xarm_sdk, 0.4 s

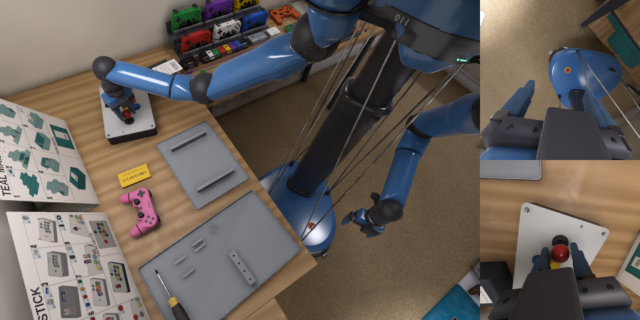R 262 -779 881, 1 0 -100, 96 -27 1, 41. L 180 216 722, 0 0 -100, 0 -100 0, 94. Base. Camera 664 -151 1734, -45 -15 -88, -46 89 8
right.set_servo_cartesian([262.1, -778.7, 880.5, 179.7, -0.2, 74.3])
right.set_gripper_position(370)
left.set_servo_cartesian([179.5, 216.0, 721.7, -180.0, 0.0, 0.0])
left.set_gripper_position(850)
base.move(0.0, 0.0, 0.0)

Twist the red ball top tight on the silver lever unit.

right.set_servo_cartesian([262.2, -778.9, 880.2, 179.8, -0.3, 76.7])
right.set_gripper_position(226)
base.move(0.1, 0.1, 0.0)
